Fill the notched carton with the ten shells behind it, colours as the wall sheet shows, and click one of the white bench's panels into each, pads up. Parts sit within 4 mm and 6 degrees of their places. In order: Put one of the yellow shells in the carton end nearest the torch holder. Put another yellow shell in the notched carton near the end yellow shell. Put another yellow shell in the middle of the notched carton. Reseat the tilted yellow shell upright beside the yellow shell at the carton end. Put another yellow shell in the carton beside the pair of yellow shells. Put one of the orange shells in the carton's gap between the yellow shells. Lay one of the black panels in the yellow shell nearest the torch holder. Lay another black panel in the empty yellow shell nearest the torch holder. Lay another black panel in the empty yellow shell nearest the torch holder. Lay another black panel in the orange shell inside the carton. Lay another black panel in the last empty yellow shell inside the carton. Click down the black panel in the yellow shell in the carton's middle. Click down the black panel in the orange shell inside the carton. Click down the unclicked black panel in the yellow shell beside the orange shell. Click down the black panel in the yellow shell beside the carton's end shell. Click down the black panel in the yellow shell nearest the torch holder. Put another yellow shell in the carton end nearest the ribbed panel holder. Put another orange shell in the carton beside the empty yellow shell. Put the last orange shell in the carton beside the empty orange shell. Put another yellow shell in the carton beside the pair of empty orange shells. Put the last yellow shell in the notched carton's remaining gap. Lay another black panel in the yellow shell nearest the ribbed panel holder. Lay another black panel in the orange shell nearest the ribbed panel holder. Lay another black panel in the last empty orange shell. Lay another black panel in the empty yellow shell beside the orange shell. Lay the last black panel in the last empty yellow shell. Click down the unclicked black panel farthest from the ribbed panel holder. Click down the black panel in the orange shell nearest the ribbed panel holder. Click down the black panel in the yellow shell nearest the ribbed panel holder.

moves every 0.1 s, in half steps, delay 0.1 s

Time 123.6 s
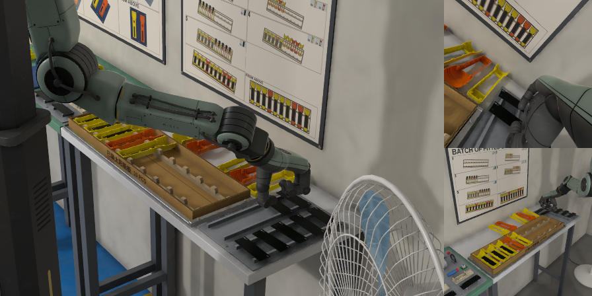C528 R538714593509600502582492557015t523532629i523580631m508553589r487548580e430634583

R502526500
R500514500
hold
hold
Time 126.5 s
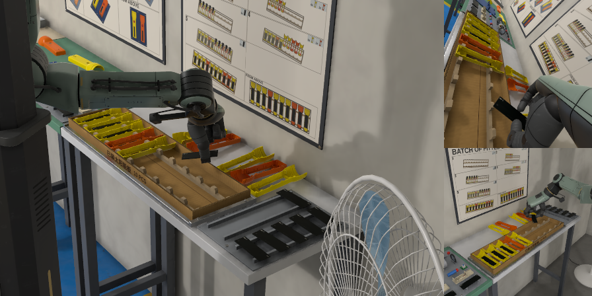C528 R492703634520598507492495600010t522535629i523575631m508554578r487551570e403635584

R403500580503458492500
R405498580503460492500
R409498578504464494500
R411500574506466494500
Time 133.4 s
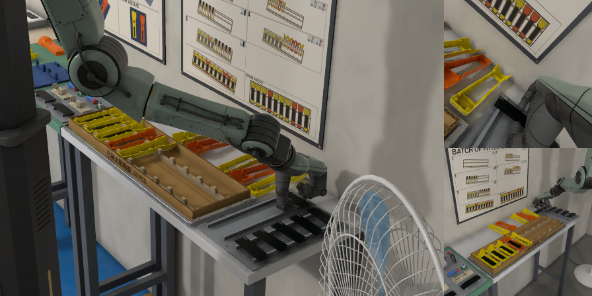C528 R548717601509600503576491564016t522532629i523581630m508553590r487548580e444631583

Rt500504500
R500500502i501495500
Rt500498500i500499500
Rt500500499i500498499m500500498r500500499
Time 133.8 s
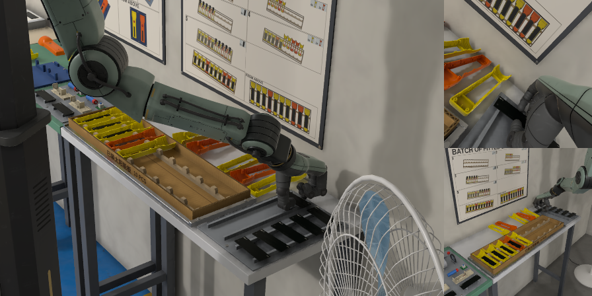C528 R548717601509600503576491564011t522534629i524577631m508553590r487548580e444630583

Rt500503498i500496498m500499496r500500496
Rt501505498i501496498
Rt501506498i501494498m500500496r500500496
Rm500500496r500500497
R500498500t500505499m500500496r500500497
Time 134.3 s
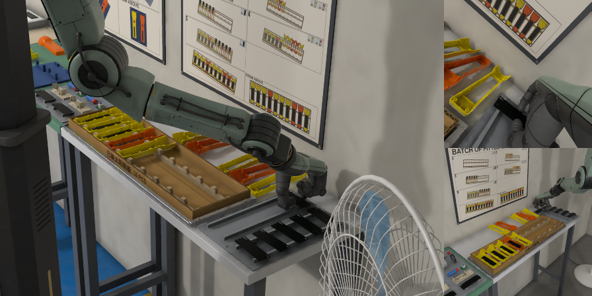C528 R548717601509600503576491564009t523536628i524576631m508552584r487548575e444630583

R500496500i501493497m500500496r500500497
R500482500m500500496r500501497
R500462500
R487448509498494498500i501494497m500501497r500501497
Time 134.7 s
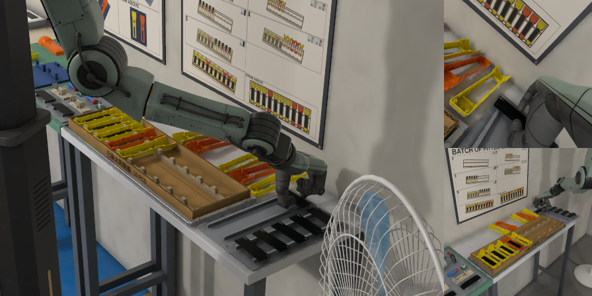C528 R548714601509600503576491564009t523536628i523576631m508552579r487549571e442631583

R462444525496482496500
R433458542494468496500
R410480560494456496500m500501498r500502499
R396496569494450494500
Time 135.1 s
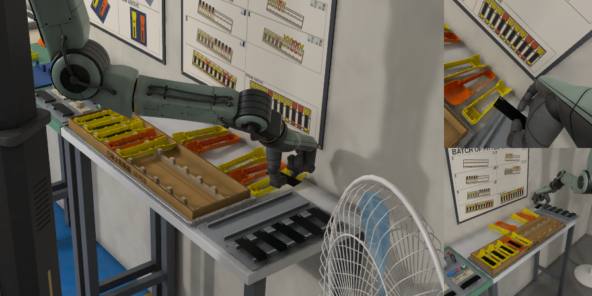C528 R538704608511599501564492577010t523536629i523576631m508553577r487550569e430634585

R392500569493446492500
R390500571495446492500
R390500571497446492500t500502499i501496498m500500502
R390500569497446492500m500499503r500499502
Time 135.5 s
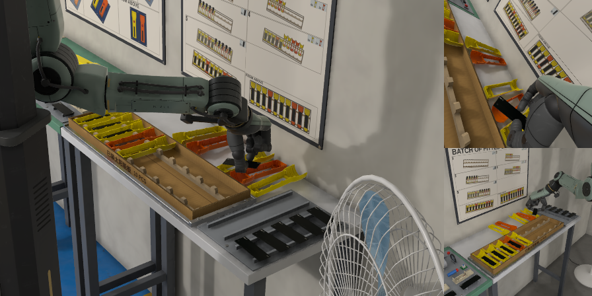C528 R515703623518598501529494596010t523536629i523576631m508554575r487551568e414635586

R390500569499446492500
R392500569499446492500m500499503r500499503
R392500569501446492500
R392500567501446492500
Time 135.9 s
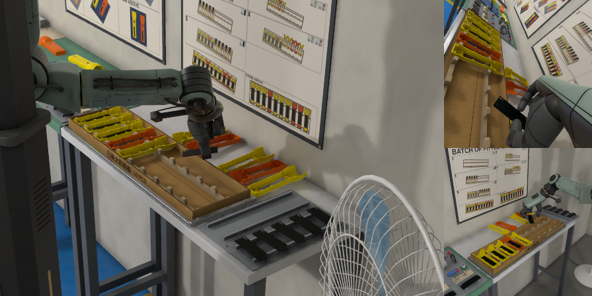C528 R491703639523597507488496599010t523535629i524576631m508553579r487550571e403635583

R392500567503446492500
R398500565505450492500
R408502558506454494500
R429510545504464496500
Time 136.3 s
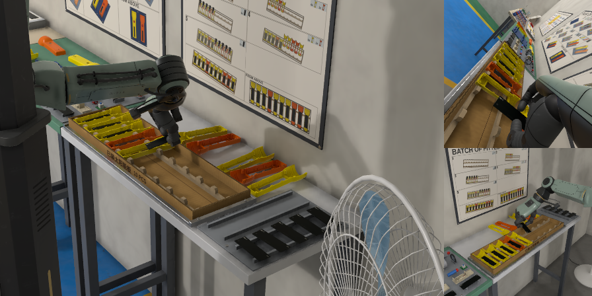C528 R469703653526595517452497588010t523535629i524576631m508553580r487550571e399634578

R456522527504478498500
R479522513504488500500
R492510505
R498502502
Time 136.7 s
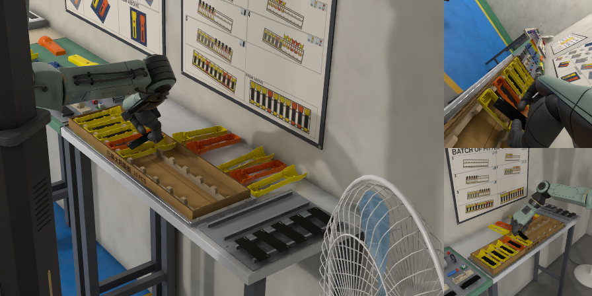C528 R461706659525594523439497579010t523535629i524576631m508553580r487550571e399634577

hold
hold
R500510500498496500500
R498518500496494498500
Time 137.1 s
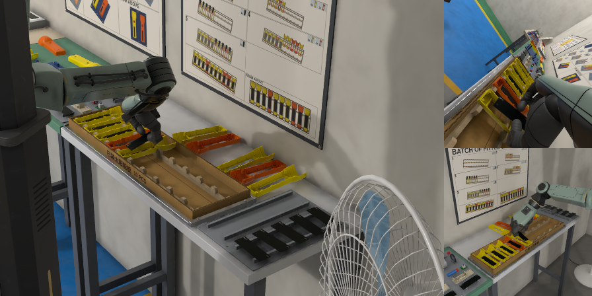C528 R460707659525594523439497579010t523535629i524576631m508553580r487550571e400634577

R498522500
R500522500500498498500
R500514500
hold
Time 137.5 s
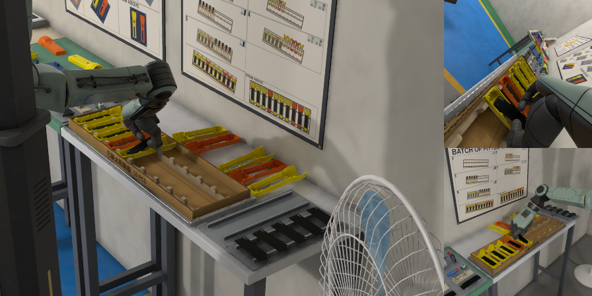C528 R460711659525594522437499577010t523535629i524576631m508553580r487550571e401634578

hold
Ri500497498m500500501
Rt500501500i500499500
Rt500499500i500501500m500500499
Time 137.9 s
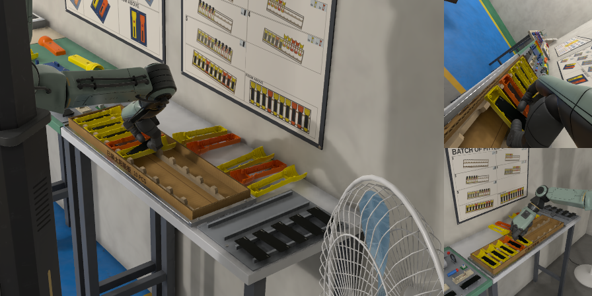C528 R460711659525594522437499577010t523535629i524576630m508553581r487550571e401634578

Rm500500499
Rt500499500i500501500
Rt500498500i500503500m500500501r500500501
Rt500497500i500504500m500500505r500499504
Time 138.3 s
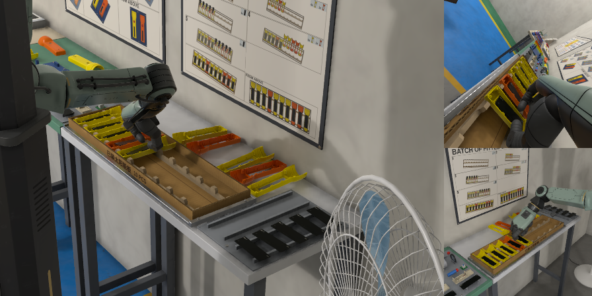C528 R460711659525594522437499577011t523534629i524577631m508553580r487550571e401634578

Ri499503500m500500507r500499506
R500496500m500500507r500499506
R500482500498500502500t499500500
R500464498496500504500m500500503r500499502
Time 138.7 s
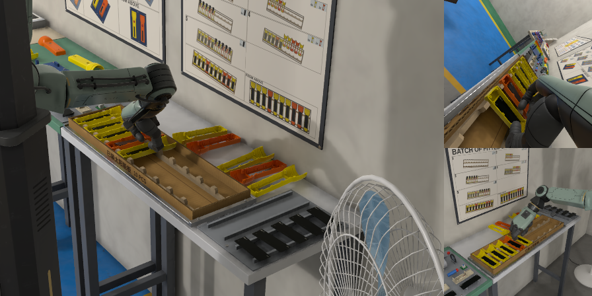C528 R460711659525594522437499577016t523532629i523580631m508552587r487549578e401634578

R499452492487504513500
R497452488479506523500r500500501
R499464490479506523500
R501480492483504517500
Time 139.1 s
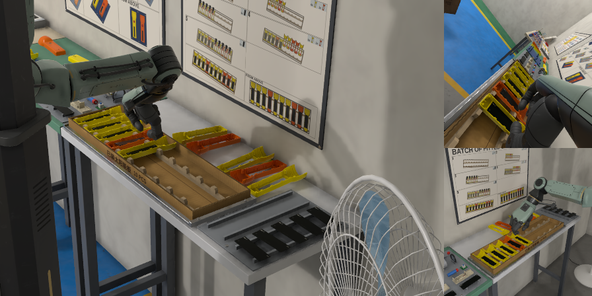C528 R459701656514598512439499579015t522532629i523580631m508552589r487548579e405635580

R500490494491502511500
hold
hold
hold
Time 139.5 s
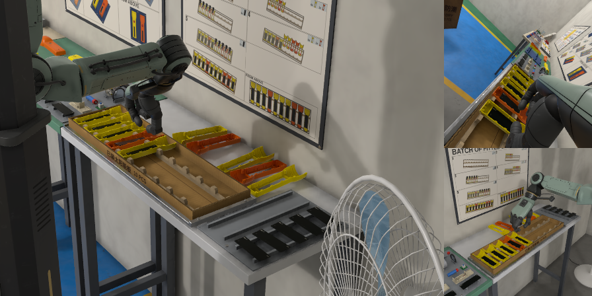C528 R459699655508599506440500580015t522532629i523580631m508552589r487549580e406635581

Rt501500500i500501500
Rt515508503i499510504m499500507r500500502
Rt543528500i500538510m498513537r499499519
Rt555550487i502567501m497564560r496530556
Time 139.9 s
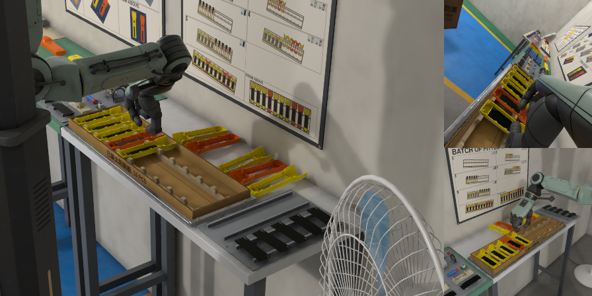C528 R459699655508599506440500580015t531536631i522587634m508552595r487548581e406635581

R500500500t542565469i507575481m498616533r492592555
Rt508565460i510550476m500614491r492616519
Rt491545468i510522483m501567471r495588483
Rt491521482i506504496m501513490r499536479
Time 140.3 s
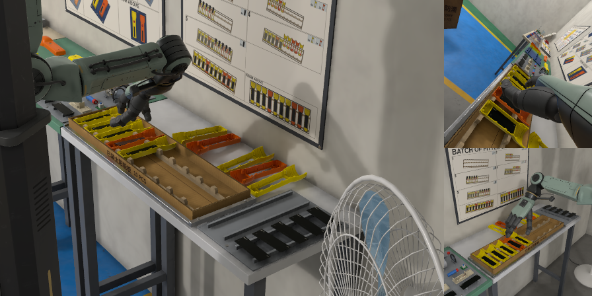C528 R459699655508599506440500580040t582610597i530668620m505672633r478649636e407635582

Rt493503499i498488512m500490508r500512489
Rt495483513i489453532m499446525r500480513
Rt486466518i489415533m500397502r504416517
Rt473451511i494410518m502393457r508385478
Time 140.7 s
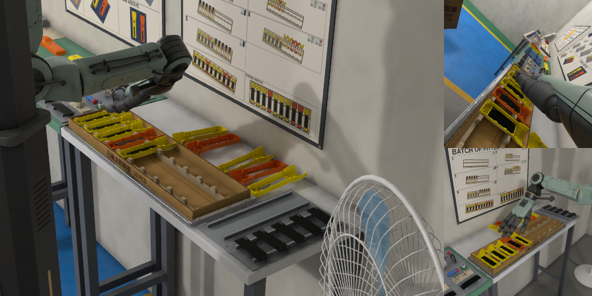C528 R459699655508599506440500580010t569613598i526641642m505643647r478655632e407635582

Rt463449496i500436501m503434445r508412445
Rr504465445
Rt485483494m501497490
Rt493497497i501494498m500499493r500500491
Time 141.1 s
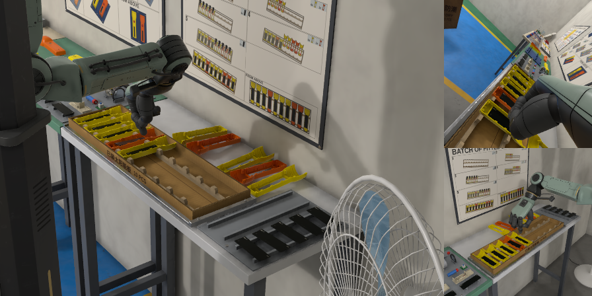C528 R459699655508599506440500580000t533557599i523563651m508553596r486548585e406635582

R500504500t498498499i500495499
R500524500t498498499i500498499
R500546500t498498499i500498499
R500552500
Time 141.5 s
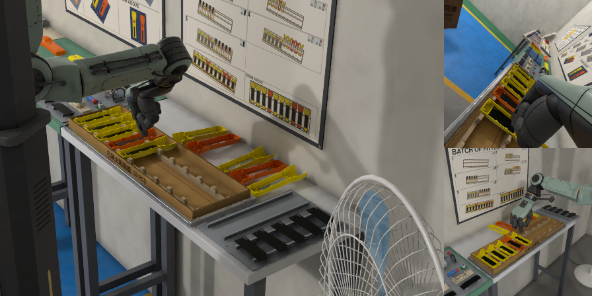C528 R459703655508599506440500580000t529553597i523558649m508552590r486548580e407635582

R500546500t498500500i500501500
R500536500
R498526500
R500524498i499502501
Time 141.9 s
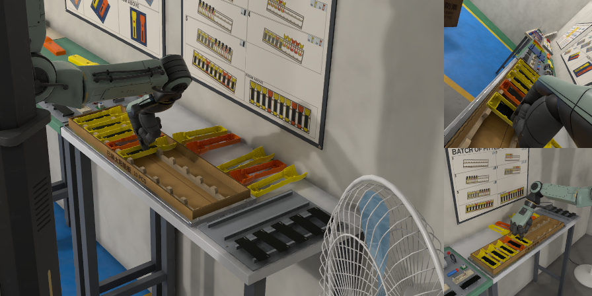C528 R459711656508599506440500580000t528552597i524555648m508552590r486548580e408635583

R500522498
hold
Ri499504501
R502520496i499505502
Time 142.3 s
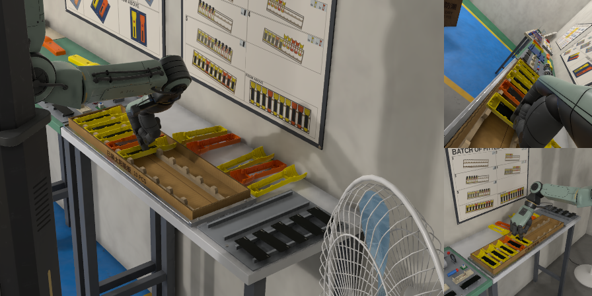C528 R459711656508599507440499580000t527552597i524554648m508552590r486548580e408635583

R502502496i499506502
R498484500i499506502
R480470525
R461468547i500499500
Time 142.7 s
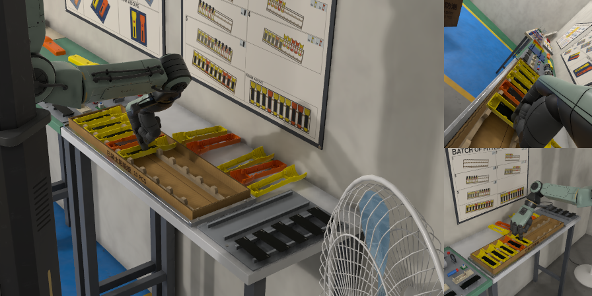C528 R459708656508600506440500580000t527553597i523560650m508552590r486548580e407635582

R459494547
R468518534i500497499
R485528519
R496528506i500499500
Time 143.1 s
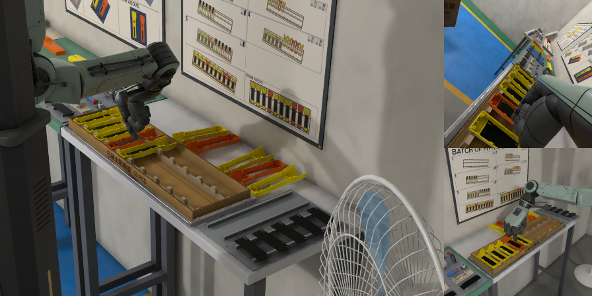C528 R451708665509599505440501580000t527553597i523558649m508552590r486548580e409635582

R500524500
R500526496i500501500
R500526496i500503501
Ri500503501
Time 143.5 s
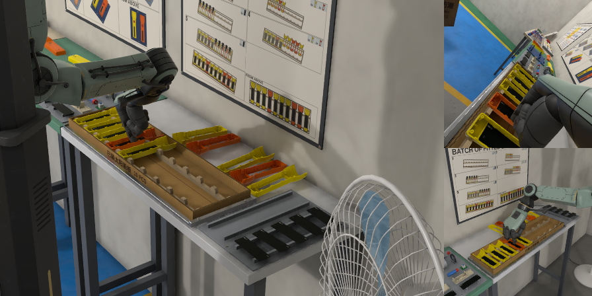C528 R451711666508599507440499580000t527552597i524554648m508552590r486548580e409635582

hold
R500524494i499504501
R500520494
R500504494
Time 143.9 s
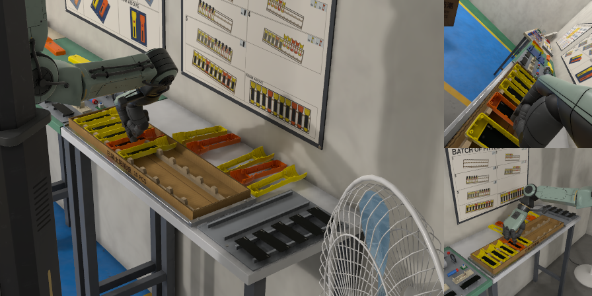C528 R451711666508599507440499580000t527552597i524554648m508552590r486548580e409635582

R496484500i499505502
R480470525i499505502
R463466546i499503501
R459492553i500499500
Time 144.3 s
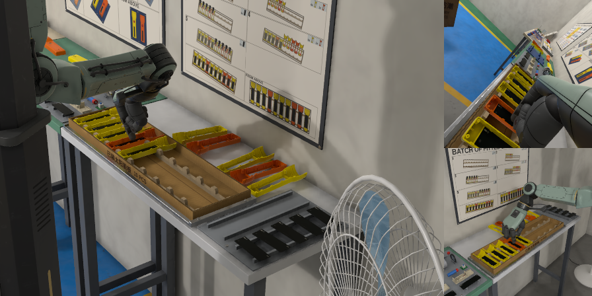C528 R448707670508599506440500580000t527553597i523559650m508552590r486548580e409635582

R465518548
R480530529
R493530508
R500526498
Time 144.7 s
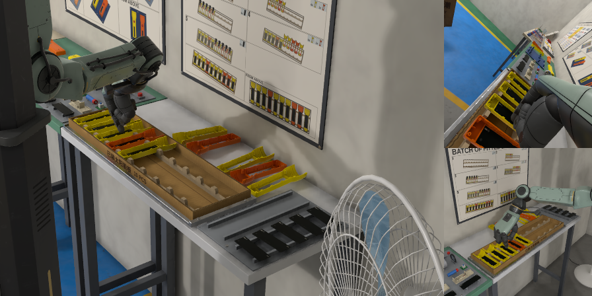C528 R442710678508600505440501580000t527553597i523557649m508552590r486548580e411635584

R502528496i500501500
R502528496
R502526494i500501500
hold
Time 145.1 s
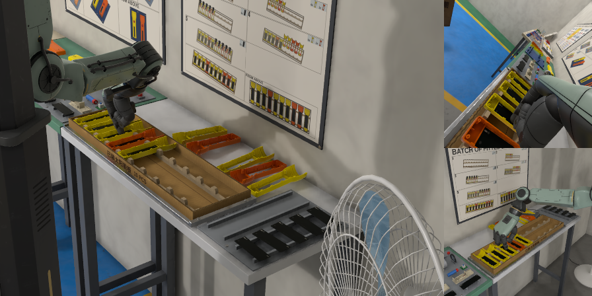C528 R441711679508599507440499580000t527553597i524554647m508552590r486548580e412635584

Ri499502501
R503522492i499503502
R503504492
R498484498
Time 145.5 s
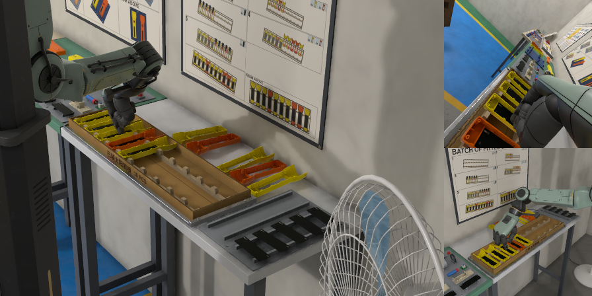C528 R442711678508599507440499580000t527553597i524555648m508552590r486548580e412635584

R480470527i499504501
R465468550i500502501
R465494548i500501500
R474520536
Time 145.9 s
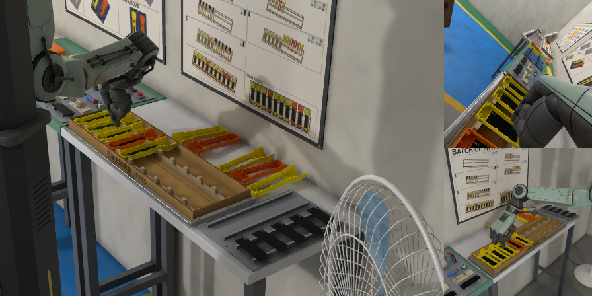C528 R437706685509599506440500580000t527553597i523558649m508552590r486548580e413635587

R487530517
R498528506i500499500
R500526500i500498500
R500530494
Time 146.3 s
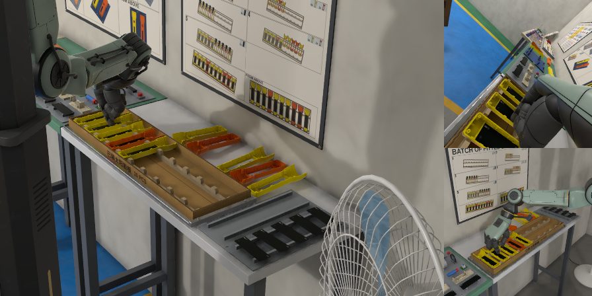C528 R434710689508599506440500580000t527553597i524554648m508552590r486548580e414635589

R501530492i499504501
R501530492i499505502
hold
hold
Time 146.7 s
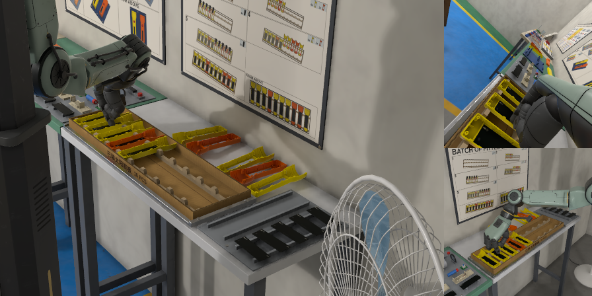C528 R434711690508599507440499580000t527553597i524552647m508552590r486548580e414635589

Ri498508503
R499518490i498510503
R499498492i498511503
R492480505i498510503
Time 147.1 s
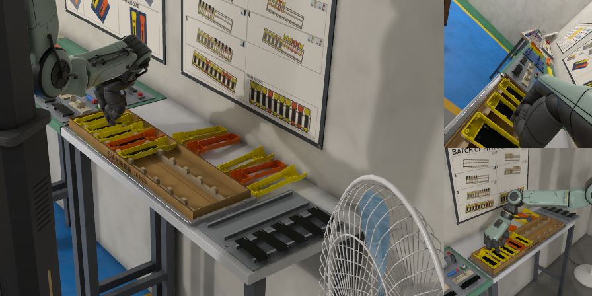C528 R434711689508599506440500580000t527552597i523556648m508552590r486548580e414635588

R474466534
R459474551i500501500
R459502553i500498499
R471524542
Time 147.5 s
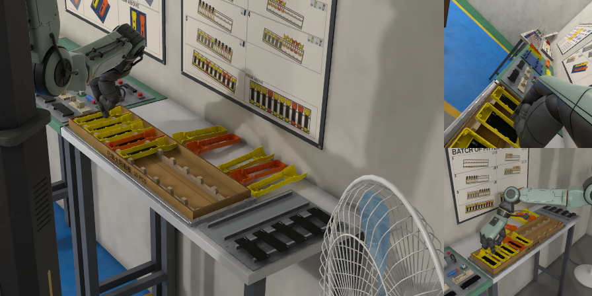C528 R428706696509599506440501580000t527553597i523558649m508552590r486548580e416635593

R485530521
R496530504
R500526498
R502530494i500502501
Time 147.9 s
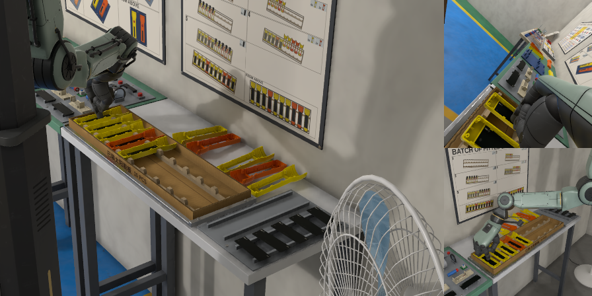C528 R425711701508599506440500580000t527552597i524555648m508552590r486548580e416635597

R502530494
Ri499503501
Ri499505502
hold
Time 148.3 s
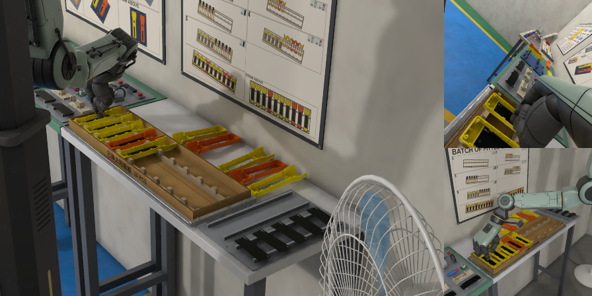C528 R425711701508599507440499580000t527552597i524553647m508552590r486548580e416635597

R503522490i499507502
R503508492
R503488492i499504501
R507460492i499504502
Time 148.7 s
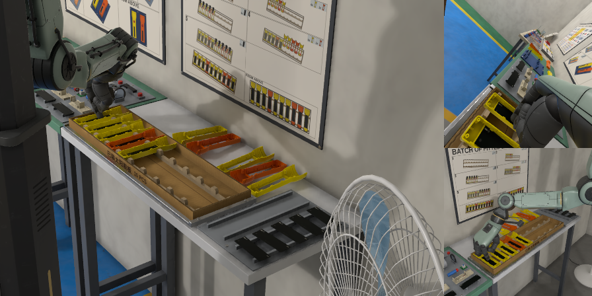C528 R425710700508599506440500580000t527553597i523558649m508552590r486548580e416635596

R517442487i500498500
R536454472502502500500i501496499
R548472465i500498499
R542488473500502500500
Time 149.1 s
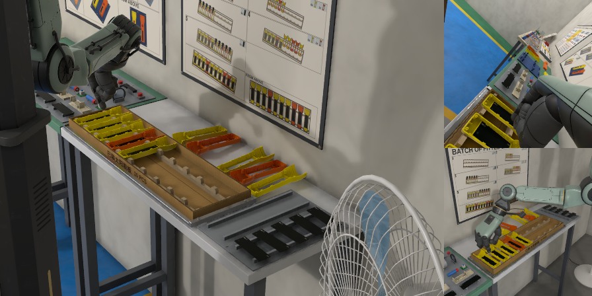C528 R431700696508599507441499581000t527553597i523557649m508552590r486548580e415635591

R527496484
R512500493
hold
hold
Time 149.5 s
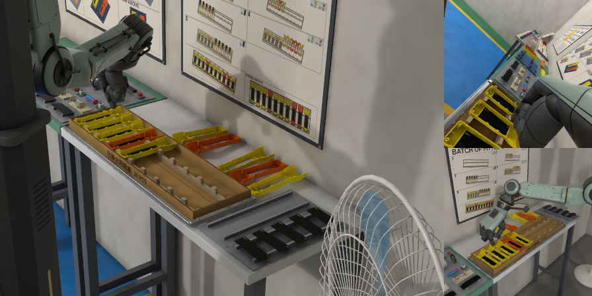C528 R435699693508599507441499581000t527553597i523558649m508552590r486548580e415635590

Ri500497499
Rt500501506i499504502
Rt498494529i497525505
Rt495469549i496550504
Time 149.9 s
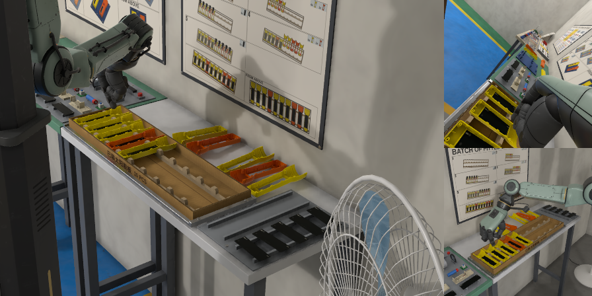C528 R435699693508599507441499581000t527553607i522565651m508552590r486548580e415635591

Rt494440543i498557498
Rt495445522i499542495
Rt497464501
Rt499486497
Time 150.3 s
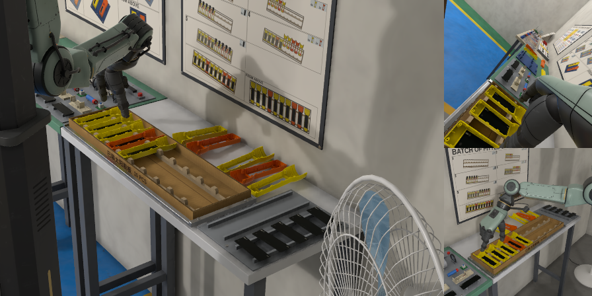C528 R435699693508599507441499581075t520493649i519623649m508552590r486548580e415635591

hold
hold
hold
R519500487502502500500t500502501i500491502
R542500469t500506501i500488502
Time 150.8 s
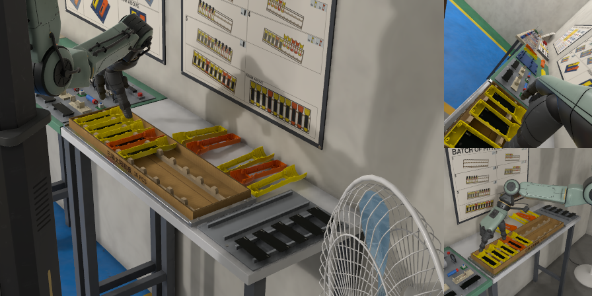C528 R436699693508599507441499581082t520487648i519625648m508552590r486548580e415635590

R569500451502502500500t500509501i500486501
R590502438502504500500t500511501i500489500
R600502429502504498500i500490500
R604502427502504498500t500506499i500490500
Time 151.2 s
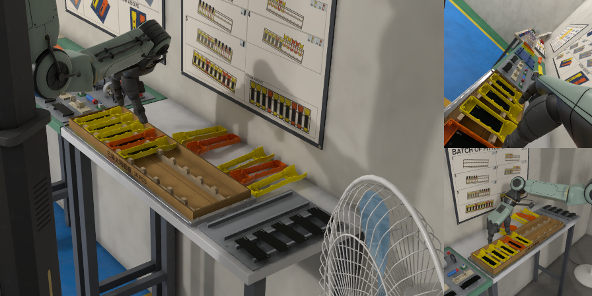C528 R452699681508599510444497583062t520499651i519607650m508552590r486548580e414635588

R606502427502506498500t500505498i500489500
R606502427502506498500t500507499i500489500
R606502427502504498500t500509500i500489500
R608502427500504498500t499510500i500489500
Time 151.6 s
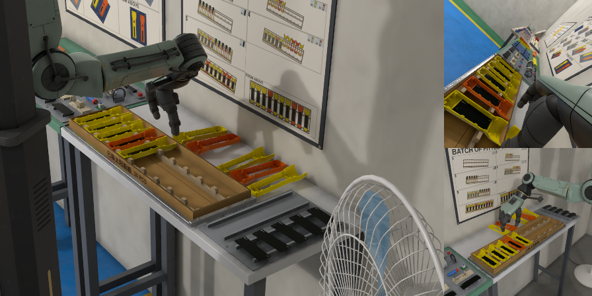C528 R475699665509599513447494584047t520506648i519594650m508552590r486548580e419635590

R608502427500504498500t500511500i501489500
R608502427500504498500t500511500i501489500
R608500427500506498500t500511500i501489500
R608500427500506498500t500511500
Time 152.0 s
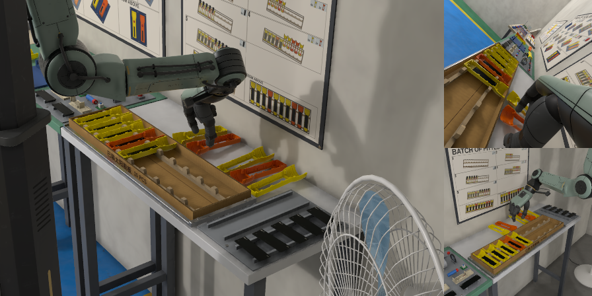C528 R498700649510598515449492586028t519519649i520580650m508552590r486548580e433633592

R606500427500504498500t500511500i500495500
R606502427502504498500t500511500i500496500
R602504429502504498500t500511500
R592506436500504498500t500501500
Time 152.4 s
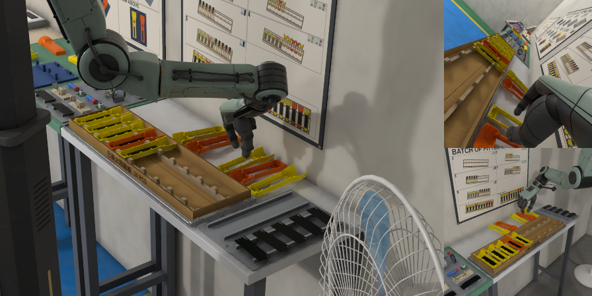C528 R521700633512598517452490587011t519533649i521573650m508552590r486548580e453627589

R565514456t501503499i501494499m500500498r500500498
R535520476498502498500t500502500i500499500m500501500r501500500
R513514491t500505500i500501500
Rm500500501r500500501
